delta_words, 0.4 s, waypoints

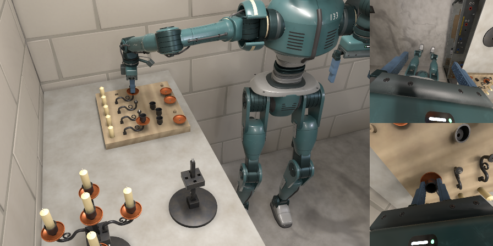R -247 823 1266, -6 100 -1, 13 0 -99, 28. L 477 523 850, 0 100 0, -99 0 -10, 110. Base. Camera 1780, -1 63 78, 100 2 0

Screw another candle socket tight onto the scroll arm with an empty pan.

R left 1 down 1 near 1 tipnear 1 cw 5 close 28 L right 0 B500500501
